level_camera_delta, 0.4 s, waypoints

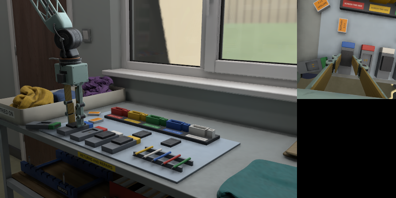R -310 380 1294, 3 100 3, 76 0 -65, 46. Base. Camera 439, 0 22 98, 100 0 0

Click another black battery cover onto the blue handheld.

R497488503500493500487 B500500500
